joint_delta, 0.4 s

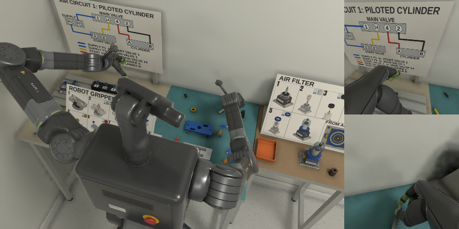R joints 43 13 -33 62 6 -58 74, 668 -178 51, 25 32 -91, 79 -62 0, 1, tips 14 34 124, 16 56 126, 6 44 68, -10 40 60, -21 40 54. L joints -41 124 21 111 48 -24 125, 532 303 270, 29 -51 -81, -87 -50 0, 96, tips 15 12 123, 21 -106 124, 4 -106 125, -13 -107 122, -28 -104 102. Torso joints 380. Base. Camera -355 -198 1159, 61 19 -77, 30 -95 0

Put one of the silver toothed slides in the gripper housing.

R501503502513503487497499t502512496i502489495m500500496r500501498l500501497 B500500500
